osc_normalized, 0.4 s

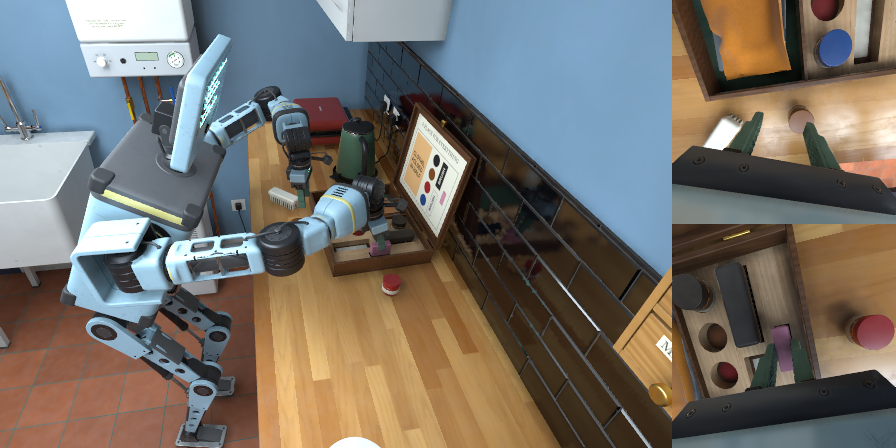R 664 3 72, 27 7 -96, 21 -98 -1, 20. L 432 171 114, 8 -2 -100, -16 -99 0, 57. Base. Camera 482 -946 885, 4 79 -62, 100 -2 3

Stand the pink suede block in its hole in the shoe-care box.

[-0.001, 0.001, -0.051, 0.000, 0.000, 0.000, 0.78, 0.000, 0.000, 0.000, 0.000, 0.000, 0.000, -0.03, 0.000, 0.000, 0.000]
